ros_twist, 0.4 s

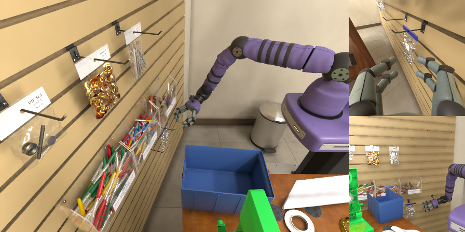R 629 -160 650, 62 67 -41, 75 -65 6, 42, tips 18 -29 147, 18 29 147, -18 29 147, -18 -29 147. Camera 638 642 1399, 3 -75 -66, -100 -2 -2

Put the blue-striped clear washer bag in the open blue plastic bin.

twist: {linear: {x: 0.049, y: -0.001, z: -0.038}, angular: {x: 0.16, y: 0.05, z: -0.06}}
gripper: {position: 0.042}
thumb: {thumb_x: 0.000, thumb_y: 0.000, thumb_z: 0.000}
index: {index_x: 0.000, index_y: 0.000, index_z: 0.000}
middle: {middle_x: 0.000, middle_y: 0.000, middle_z: 0.000}
ring: {ring_x: 0.000, ring_y: 0.000, ring_z: 0.000}
